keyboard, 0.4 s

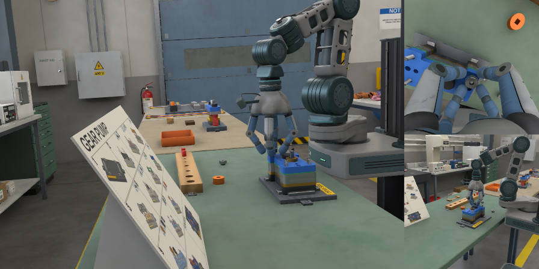R 180 224 1087, 0 100 0, 29 0 96, 34, tips 0 -27 157, 27 0 157, 0 26 157, -27 0 157. Base. Camera 1177, -1 16 99, 100 6 0

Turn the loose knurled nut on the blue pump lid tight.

> r4 q31
